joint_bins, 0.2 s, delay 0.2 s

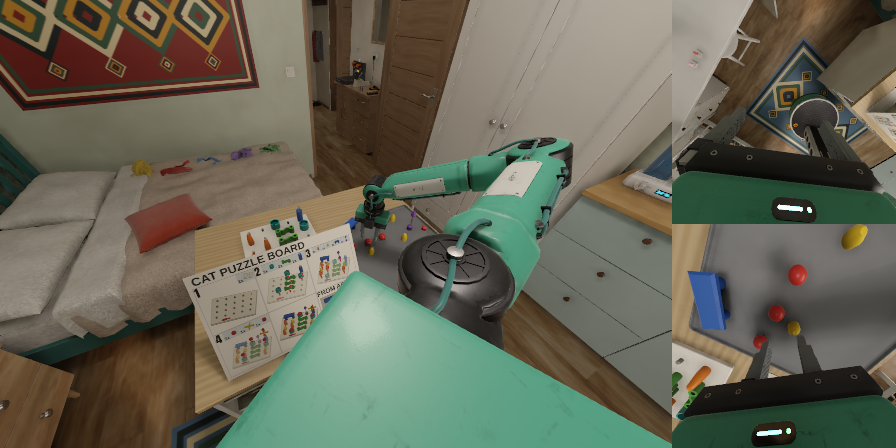R joints 79 103 -107 110 -97 63 -93, 331 -618 90, 1 1 -100, -98 -19 -1, 38. L joints 141 67 -125 99 110 -100 28, 518 460 448, 0 0 -100, 0 -100 0, 110. Torso joints 736. Base. Head -55 43. Camera 100 -68 695, 42 -60 -68, -82 -57 0

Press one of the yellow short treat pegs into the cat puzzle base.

127 127 126 128 127 125 129 87 128 128 128 128 128 128 128 255 128 128 128 128 128 128
